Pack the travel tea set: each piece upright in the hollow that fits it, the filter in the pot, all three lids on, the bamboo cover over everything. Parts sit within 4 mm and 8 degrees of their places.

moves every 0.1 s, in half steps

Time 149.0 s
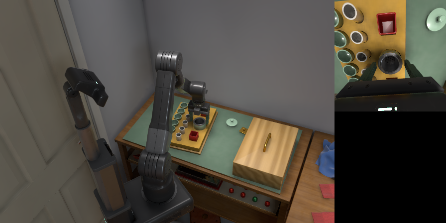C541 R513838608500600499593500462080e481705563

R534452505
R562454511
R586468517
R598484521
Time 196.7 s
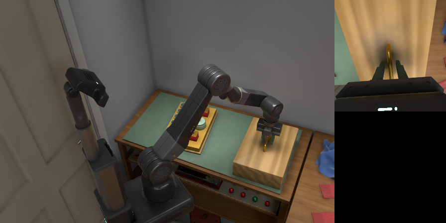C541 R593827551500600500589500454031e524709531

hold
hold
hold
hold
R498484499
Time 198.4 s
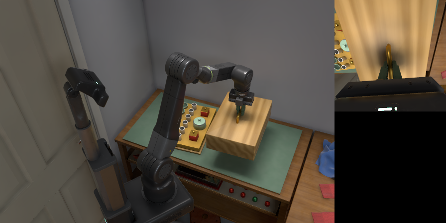C541 R559795574500600500590499456011e494690529

R408496557502498501500
R408494557502496501500
R409496558500496500500
R409496558500496500500
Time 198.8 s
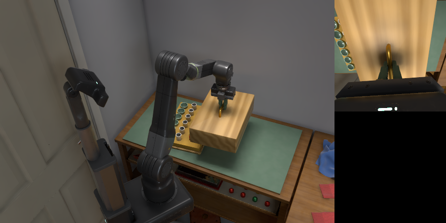C541 R542795585501600500591499457011e484688532

R409496558
R409494555502496501500
R409494555
R410496556
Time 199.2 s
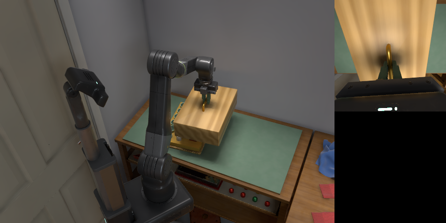C541 R520795600501600500591500459011e476687535

R409498558500498500500
R414500554500496500500
R422502547
R442502537502498501500
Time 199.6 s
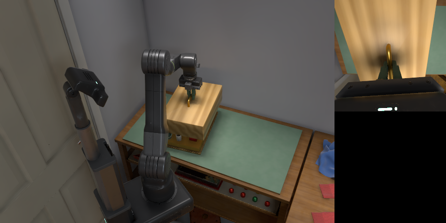C541 R502797612501600500592499461011e469689540

R463502523
R481504510
R492502502
R496500500
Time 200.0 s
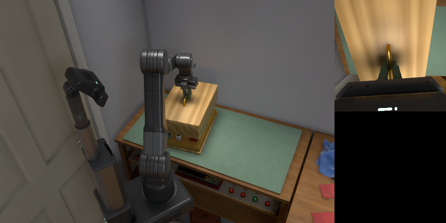C541 R499798615500600500592500461011e468689542

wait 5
R500494496
hold
R500494496
hold
hold
R499516497
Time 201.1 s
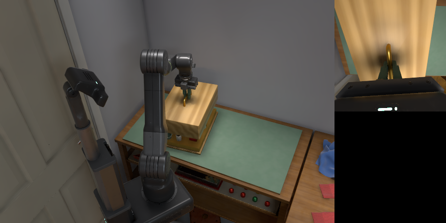C541 R499798615500600500592500461011e468689542

R499538497
R501550498
R501548498
R500548496
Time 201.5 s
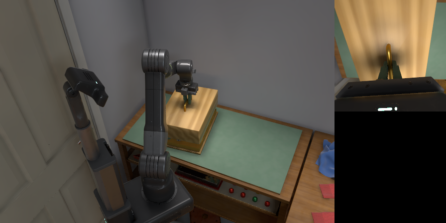C541 R499809615500600500592500461011e469693548

R498546495
R499534497
R499524497
R499524497
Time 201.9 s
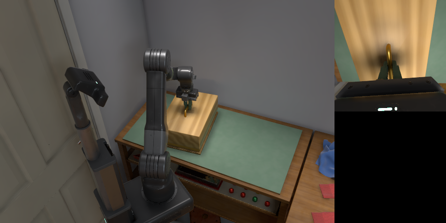C541 R499818615500600500592500461011e470696553

R499530497
R499524497
R499512497
hold
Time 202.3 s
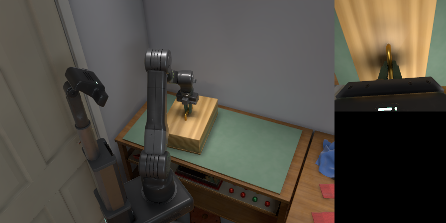C541 R499824615500600500592500461011e470698556

R499496497
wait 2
R499500497500498500534
hold
R499500497500500500500
hold
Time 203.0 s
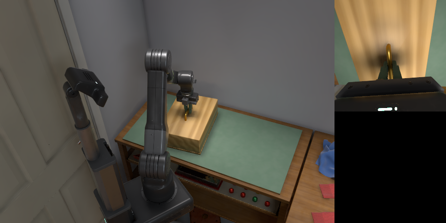C541 R499824615500600500592500461017e470698557

hold
hold
hold
hold
R499484497
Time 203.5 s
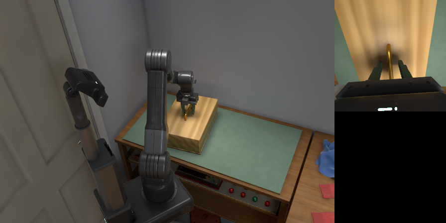C541 R499824614500600500592500461045e470699557

R499460497
R499432497
R499410497
R499408497
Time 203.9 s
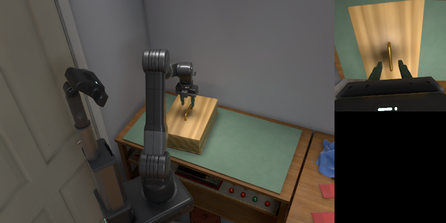C541 R499808614500600500592500461045e469693549

R499422497
R501442498
R501460498
R499476497
